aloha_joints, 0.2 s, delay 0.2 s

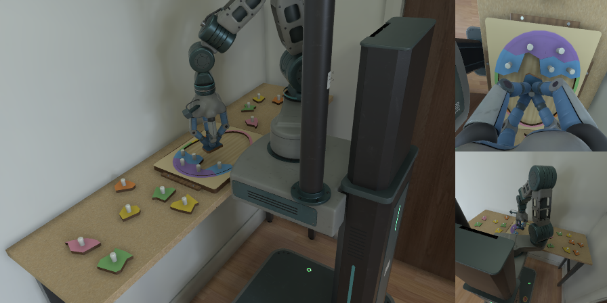R joints 68 -112 7 132 1 41 82, 330 37 882, 0 -1 -100, 77 -63 1, 8, tips 0 -13 157, 15 0 157, 0 14 158, -13 0 157. Torso joints 567. Base. Camera -339 800 1454, 53 -67 -52, -81 -58 -8
[1.193, -1.946, 0.120, 2.300, 0.012, 0.723, 1.433, 0.05, 0.000, -0.013, 0.157, 0.015, 0.000, 0.157, 0.000, 0.014, 0.158, -0.013, 0.000, 0.157, 0.567, 0.000, 0.000, 0.000]

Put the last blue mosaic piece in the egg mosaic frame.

[1.143, -1.983, 0.212, 2.290, -0.004, 0.639, 1.579, 0.00, 0.000, -0.006, 0.153, 0.004, 0.000, 0.151, 0.000, 0.001, 0.151, -0.001, 0.000, 0.151, 0.567, 0.000, 0.000, 0.000]
